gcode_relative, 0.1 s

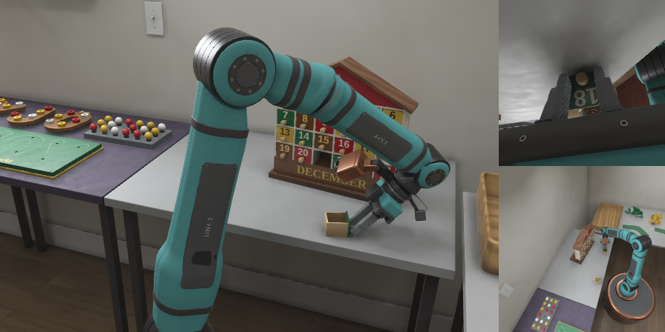R 483 -217 18, -32 57 -75, -87 -49 0, 30. Base. Camera -545 -535 671, 77 47 -43, 52 -85 1

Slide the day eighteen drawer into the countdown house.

G91 G1 X-0.1 Y0.0 Z-0.4 A0.0 B0.0 C0.0 S9.5
